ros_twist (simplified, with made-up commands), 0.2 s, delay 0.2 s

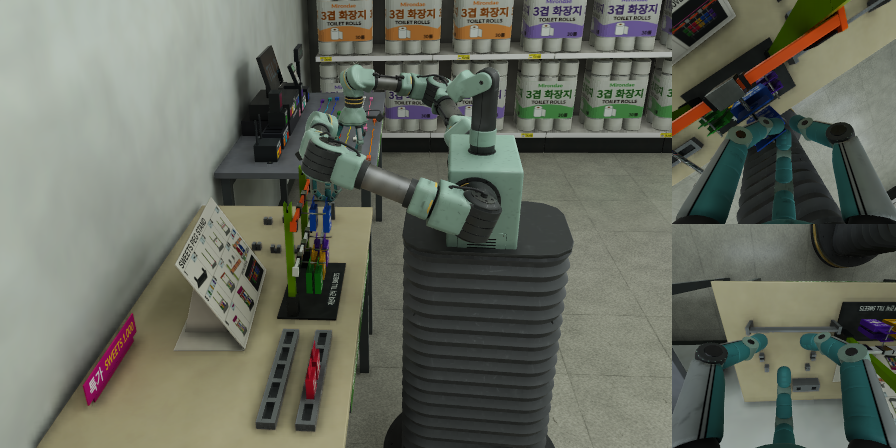R 423 -479 314, 4 5 -100, 44 90 6, 44, tips 0 -30 147, 26 15 147, -26 15 146. L 452 -146 287, 2 -25 -97, 5 -97 25, 6, tips 0 16 147, 7 -5 147, -7 -4 147. Base. Camera 118 1583 1052, 16 -89 -44, -99 -16 -3

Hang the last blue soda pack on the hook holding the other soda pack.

right_twist: {linear: {x: 0.000, y: 0.000, z: 0.000}, angular: {x: 0.00, y: 0.00, z: 0.00}}
right_gripper: {position: 0.044}
right_thumb: {thumb_x: 0.000, thumb_y: 0.000, thumb_z: 0.000}
right_index: {index_x: 0.000, index_y: 0.000, index_z: 0.000}
right_middle: {middle_x: 0.000, middle_y: 0.000, middle_z: 0.000}
left_twist: {linear: {x: 0.000, y: 0.000, z: 0.000}, angular: {x: 0.00, y: 0.00, z: 0.00}}
left_gripper: {position: 0.005}
left_thumb: {thumb_x: 0.000, thumb_y: 0.000, thumb_z: 0.000}
left_index: {index_x: 0.020, index_y: 0.000, index_z: 0.011}
left_middle: {middle_x: -0.015, middle_y: -0.005, middle_z: 0.009}
cmd_vel: {linear: {x: 0.000, y: 0.000}, angular: {z: 0.00}}
